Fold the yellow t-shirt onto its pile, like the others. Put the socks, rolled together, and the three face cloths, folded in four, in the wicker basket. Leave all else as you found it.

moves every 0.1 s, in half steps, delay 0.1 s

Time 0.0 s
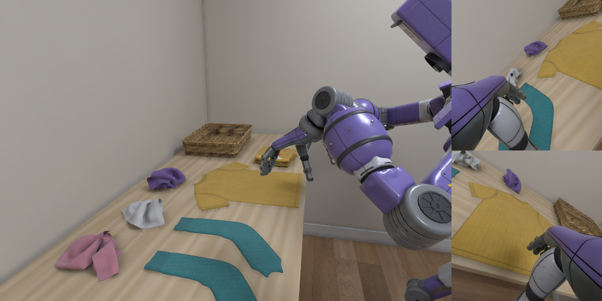C518 R585600525500600500415500552096t515488623i521606624m504606625r487607622e660571562 L538578438500600500585500448096t515512623i521394624m504394625r488393622e583572368

hold
R500496509500504500500
R499488522500510500500
R499478543498518499500
R500470559498524499500
R497464567498530499500
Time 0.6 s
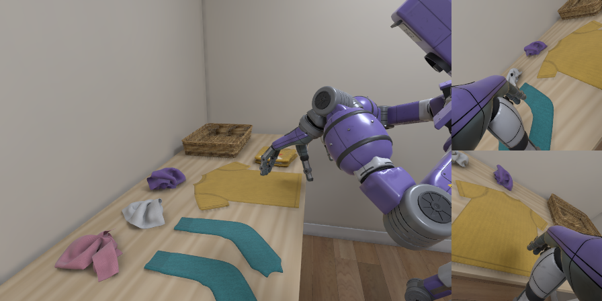C518 R585597531500600499420501560096t515488623i521606624m504606625r487607622e661569562 L538578438500600500585500448096t515512623i521394624m504394625r488393622e583572368

R497462569498532499500
R497464567499530497500
R499464568499530497500
R498464570498530499500
R499464568500530500500e499472506
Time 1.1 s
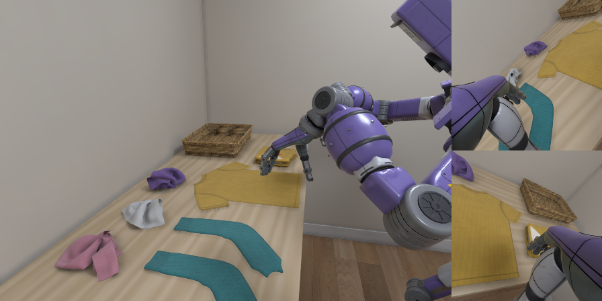C518 R584588549502600497439503579096t515488623i521606624m504606625r487607622e662564564 L538578438500600500585500448096t515512623i521394624m504394625r488393622e583572368

R498464570500530500500e500460509
R499464568500530500500e500454509
R499466568499530497500e495460504
R498462570499530497500e492454502
R497468560498526499500e495460502
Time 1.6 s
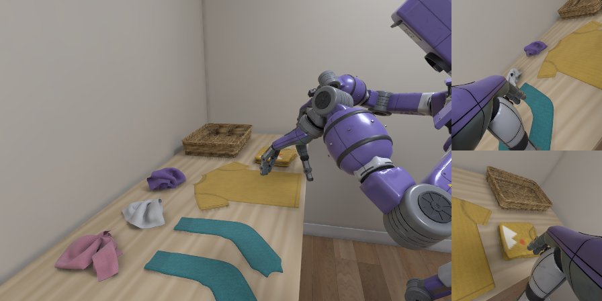C518 R584578567502600495463505593096t515488623i521606624m504606625r487607622e661555566 L538578438500600500585500448096t515512623i521394624m504394625r488393622e583572368

R498476545500520500500e496472500
R499486527502512501500
R500494512
hold
R500498500500500500500
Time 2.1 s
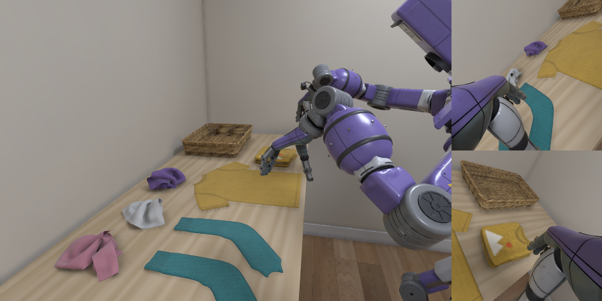C518 R584574575501600495475505597096t515488623i521606624m504606625r487607622e660548566 L538578438500600500585500448096t515512623i521394624m504394625r488393622e583572368

hold
hold
B502498501
B508494505
R499502502 B517488511
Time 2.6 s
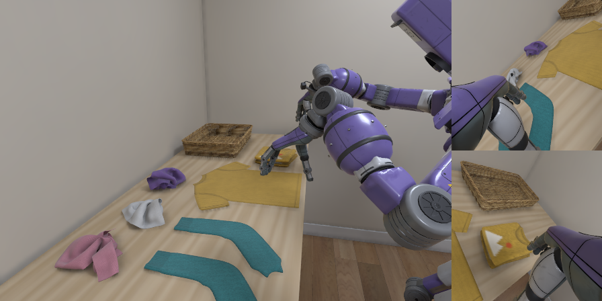C518 R583573576501600495475505597096t515488623i521606624m504606625r487607622e660548566 L538578438500600500585500448096t515512623i521394624m504394625r488393622e583572368

B526482516
B533477520
B540473524
B545469528
B548467530
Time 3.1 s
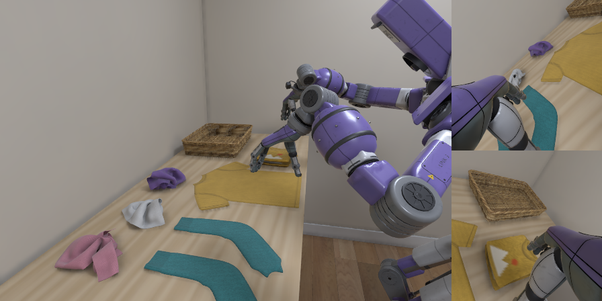C518 R566573586502600495468505595096t515488623i521606624m504606625r487607622e645548580 L531578446500600500589500454096t515512623i521394624m504394625r488393622e580572378

B552465532
B551465532
B551465531
B549466531
B545469528
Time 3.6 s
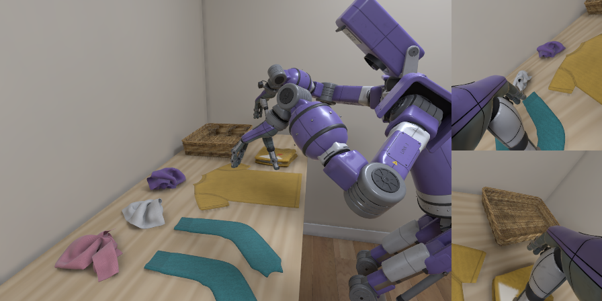C518 R537573601502600495458505590096t515488623i521606624m504606625r487607622e616548604 L518578458500600500593500464096t515512623i521394624m504394625r488393622e575572395

B540473525
B535476522
B527482517
B519487511
B510493506
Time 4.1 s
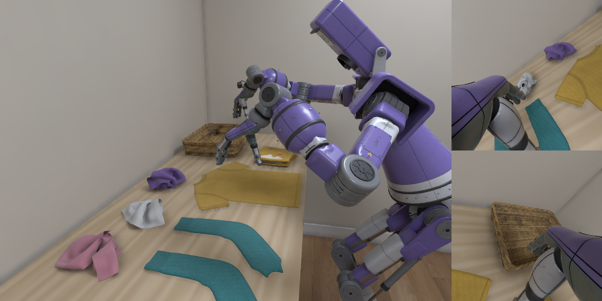C518 R514574610503600495451505587096t515488623i521606624m504606625r487607622e592548620 L507578466500600500596500472096t515512623i521394624m504394625r488393622e569572408

hold
hold
hold
hold
hold
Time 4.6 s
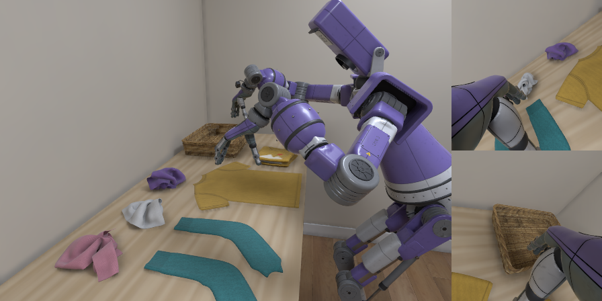C518 R513573610503600496450505586096t515488623i521606624m504606625r487607622e589548622 L507578466500600500596500473096t515512623i521394624m504394625r488393622e568572410

R506502485500492500500t500505501i500495501m500495500r500495500 L496502507500504500500t500495501i500505501m500505500r500505500
R517506466500484500500t500510501i500490501m500489500r500489500 L492504511500508500500t500490501i500510501m500511500r500511500
R525510445502474501500t500511501i500488501m500488500r500488500 L487508520500514500500t500489501i500512501m500512500r500512500
R530514432501468503500t500513500i500488500m500488500r500488500 L483512527500518500500t500487500i500512500m500512500r500512500
R531516426501464503500t500512500i500489500m500488500r500488500 L482514529500518500500t500488500i500511500m500512500r500512500
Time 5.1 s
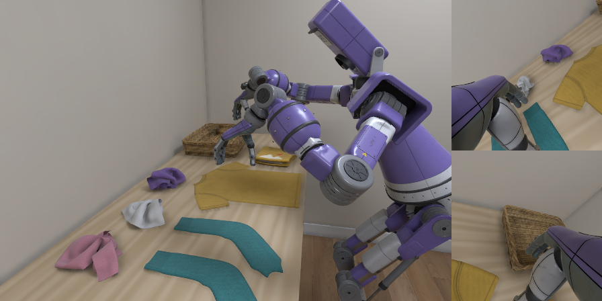C518 R517575602502600497439504579081t515499624i521594626m504595625r488595622e590550623 L505579469500600500594500466080t515501624i521406626m504405625r488405622e567573412

R533516422500462500500t500512500i500489500m500488500r500488500 L480514528500518500500t500488500i500511500m500512500r500512500
R534516425500464500500t500513500i500489500m500488500r500488500 L481516526500518500500t500487500i500511500m500512500r500512500
R533516427500464500500t500511500i500489500m500488500r500488500e505508503 L480516528502520501500t500496500i500501500m500501500r500505500
R530520428500464500500t500510500i500489500m500489500r500489500e502506501 L483516527499520502500t501484498i500508499m500504499r500504500
R531520426500464500500t500507500i500495500m500495500r500495500 L483516527499518502500t500499500i500504500m500504500r500503500
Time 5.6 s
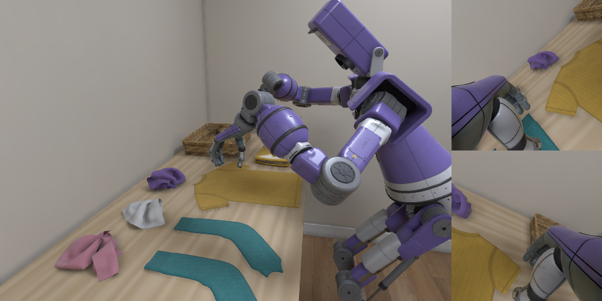C518 R525579583502600498416502555043t515517624i521576626m504576625r488576622e593554624 L500583476500600500587500450051t515485624i521419626m504419625r488420622e562576417

R530522428500464500500t500502500i500496500m500496500r500497500 L481518526500518500500t500498500i500505500m500505500r500504500
R531520426499462502500t500499500m500499500 L481520526502518501500t500498500i500502500m500501500
R530522428499462502500t500505499i500495499m500497499 L481520526502518501500t501482497i500509498m500503499r500501500
R530524428500464500500t500502500i500499500m500499500 L484522525500518500500t499501500i500499500m500501500
R530526428500464500500t500505499i500498499m500498499 L482524524500518500500t499506501i500497501
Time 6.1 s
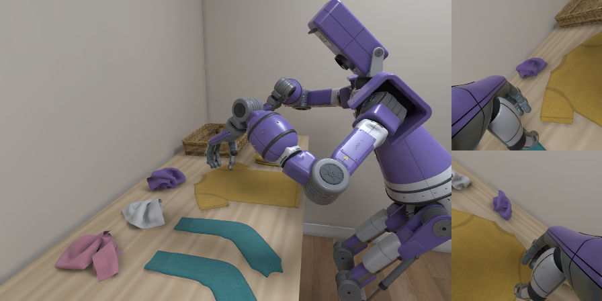C518 R533585564501600499403501524031t515523624i521569625m504570625r488571622e591557623 L495588483500600500577500437029t516472623i521429624m504424625r488424622e559578422

R528526429500464500500t500499500i500502500m500501500 L482524524500518500500i500495501
R527526430500464500500e485514482 L483524523500518500500
R527528430499464502500e486514483 L483524523500516500500
R527530430499464502500 L483526523499516502500
R525530434500464500500 L484526521499516502500
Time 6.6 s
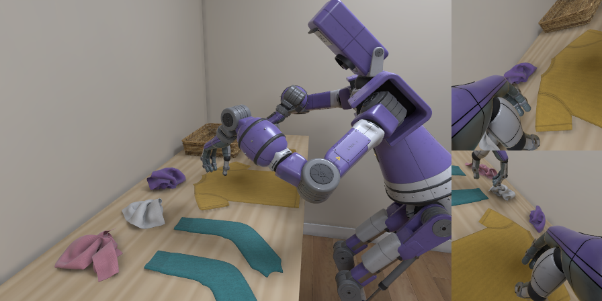C518 R541592545500600500400500492032t515523624i521570625m504571625r488571622e587562618 L490595489501600500566499425042t515481625i521425625m504424625r488424622e555580428

R525530434500464500500 L484528521502518501500
R523532437498464499500 L485528519502516501500
R522532439498464499500 L486528517500516500500
R520532443500464500500 L486528517500514500500
R519532444500462500500 L487532516500514500500
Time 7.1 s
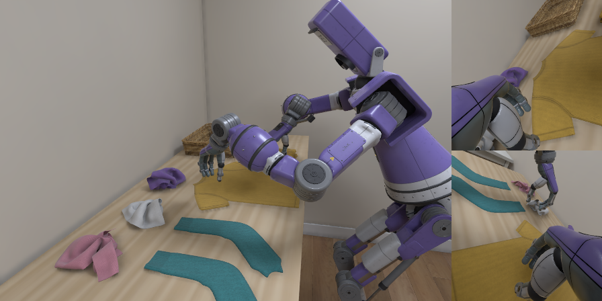C518 R547600528500600500408500460032t515523624i521570625m504571625r488571622e583568612 L486602494500600500554500416042t515481625i521425625m504424625r488424622e553582434

R518534446498462499500 L489532517500514500500
R517536448498464499500e490514481 L489530517500514500500
R516534450500464500500 L489530517500514500500
R517534452500464500500 L489532512499512502500
R517536452498464499500 L489534512499512502500
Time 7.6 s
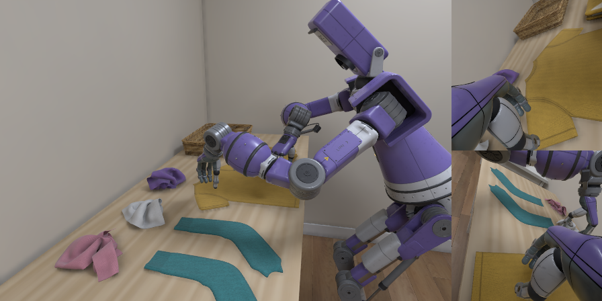C518 R551609514500600501427501432032t515523624i521570625m504571625r488571622e580572606 L483610498501600500543500410042t515481625i521425625m504424625r488424622e551584439

R513536455497464501500 L490534510500512500500
R513538455499462502500 L491534513500512500500
R511538458500464500500 L492534511502512501500
R510536460500466500500 L491532509502510501500
R509528471498472499500 L492526507500508500500
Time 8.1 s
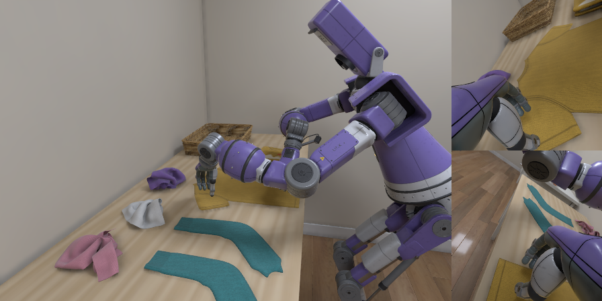C518 R555619503500600500453500412032t515523624i521570625m504571625r488571622e577576599 L481619501500600500533500406042t515481625i521425625m504424625r488424622e550585444

R507520479498480499500 L494518506500506500500
R504510489500488500500 L498510504
R500504496500496500500
hold
hold
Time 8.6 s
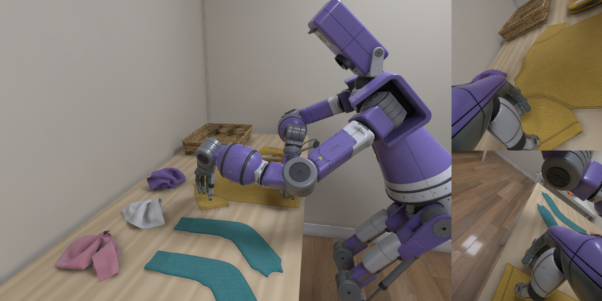C518 R556623499500600500465500406032t515523624i521570625m504571625r488571622e576577595 L480623502500600500530500405042t515481625i521425625m504424625r488424622e549585447

R500504500 L500504500
R500512500 L500510500
R500518500 L500518500
R502524501e503506499 L501524498
R502526501 L503526499
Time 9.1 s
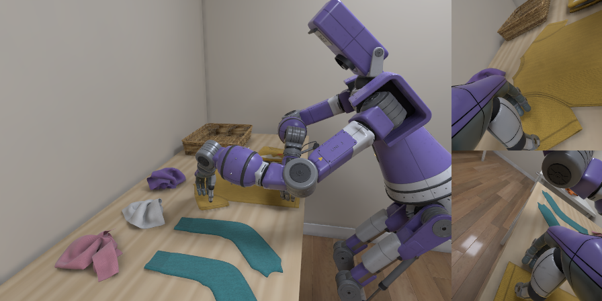C518 R556625499500600500465500406032t515523624i521570625m504571625r488571622e576578595 L480625502500600500530500405042t515481625i521425625m504424625r488424622e549586447

R501526498 L503526499
R501520498 L501520498
R500514500 L501516498
R500508500 L500508500
Rr500498500
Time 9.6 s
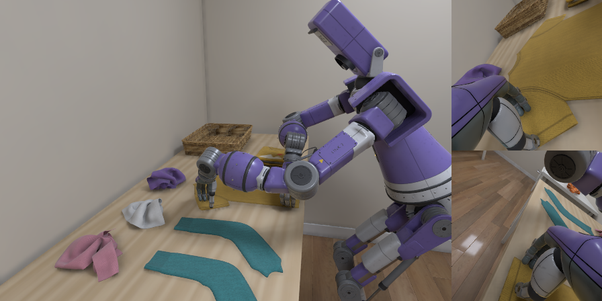C518 R556630499500600500465500406032t515523624i521570625m504571625r488571622e577580595 L480630502500600500530500405042t515481625i521425625m504424625r488424622e551588448

Rt500505500i500498500m500499500r500495500
Rt501509499i500496500m500498500
Rt501511498i500495499
R500504500t501507499m500497500r500497500 L500504500t501501500
R500506500t500502500i500498500r500497500 L500506500
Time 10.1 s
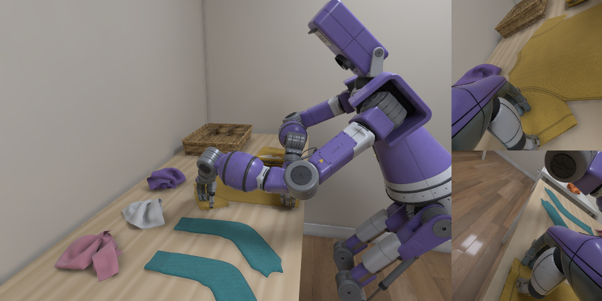C518 R556631499500600500465500406021t516532623i521566625m504569625r488566622e578580595 L480630502500600500530500405042t515481625i521425625m504424625r488424622e551588448

Rt500498500
Rt500498501i500500501r500498500
Rt500497501r500498500
Ri500501500 L500506500
Rt500501500i500499500m500498500 Lt500497500i500503500m500502500r500503500
R500504504t501513496i500492498m500495499r500499500 L499506502t500495500i500505500m500504500r500505500
R501504510t503526490i499484495m500491497 L498506504m500504500r500505500
R502504513t504533484i499480492m500489496r500499500 L499506506t500495500i500505500m500504500r500505500
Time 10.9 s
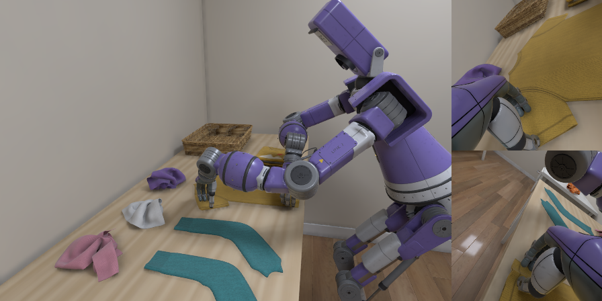C518 R556631499500600500465500406015t516534623i521563625m504565624r488562622e578581595 L480630502500600500530500405039t515481624i521427625m504426625r488427622e550588448

R502500513t503524487m500491497r500498500 L498506508t500495500i500505500m500504500r500505500
R503500511t503523487i500483493m500494498r500497500 L498506508i500505500m500504500r500505500
R501500510i500482493m501494499r500496500 L498506508t500495500i500505500m500504500r500505500
R501500507t504523487i499481492 L498506508t500495500i500505500m500504501r500505500
Ri498481492m501493498r500497500 L498506508t500494500i500505500m500504501r500505500
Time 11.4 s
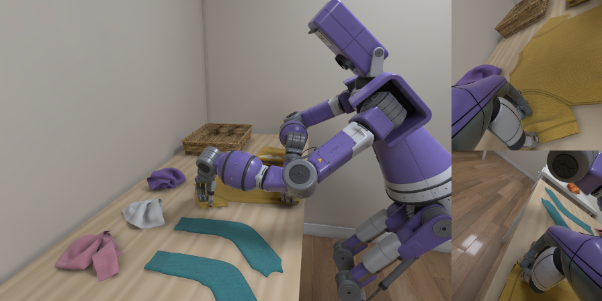C518 R557631501500600500465500406000t516547619i522558624m504557622r488558622e579580598 L479630504500600500530500405027t515476625i521434625m504433625r488435622e550588449

Rt504523487i499480492m500492497r500497500 L499504506t501494500i500505500m500504500r500505500
L499504506t501494500i500505500m500505500r500505500
Rt506524487i502479491 L498504508t501494500i500505500m500505500r500505500
Ri503478491r500499500 L498504508t500494500i500505500m500505500r500505500
Rt506525486m501491496r500499500 Lt500494500i500505500m500505500r500505500
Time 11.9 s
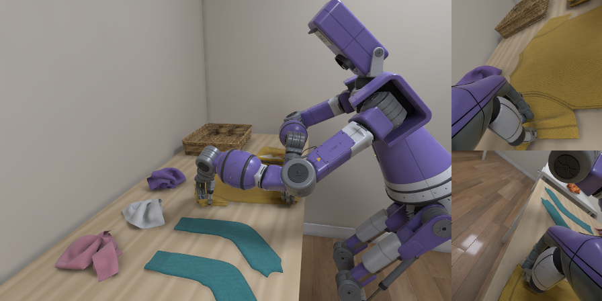C518 R557631502500600500465500406000t514547619i518558624m504556624r488555622e579580598 L479630506500600500530500405012t515469625i521442626m504440625r488442622e549587451

Ri501477490r500498500 Lt500493500i500505500m500505500r500505500
Rt506526485 Lt500493499i500506499m500505500r500506500
Rm500490496 Lt500492499i500507499m500505500r500506500
Lt500496499m500505500
Rt504525485r500499500 Lm500506500
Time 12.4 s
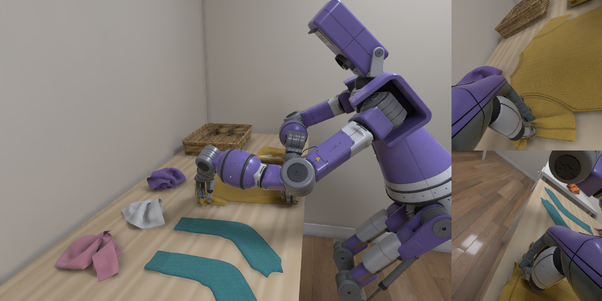C518 R557630502500600500465500406000t516549620i523557625m504556624r488553622e579580598 L479630506500600500530500405001t515464625i521448626m504447626r488451622e549587451

Ri496478490m501490495 L500506500t501487496i499506498m500503498
Rr500499500 Lt503471489i498515494m500507496
Lt506458479i497522489m501510493
Rt505526484i498477489r500499500 Lt507455476i498525487m501512493
Ri498477489 Li498525487
